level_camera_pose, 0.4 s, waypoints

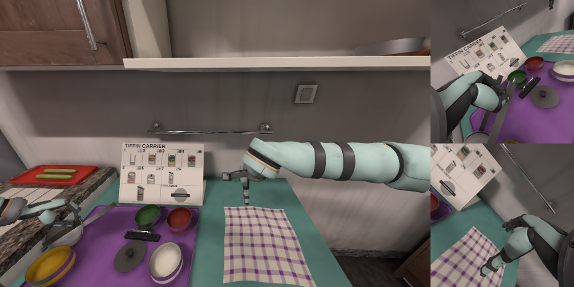R 92 332 352, 0 100 0, 4 0 100, 81, tips 13 -10 103, 18 89 104, 3 90 105. L -431 402 284, 37 92 -7, -37 8 -93, 0, tips 16 -39 100, 17 -49 104, 4 -46 103. Base. Camera 577, 0 43 90, 100 0 0
R523583338500600500504500600081t500500500i500500500m500500500 L392600321537592493463508407000t500500500i500500500m500500500 B500500500

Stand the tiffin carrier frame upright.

L392600321545589498470514406000t504466473i499533476m500515491
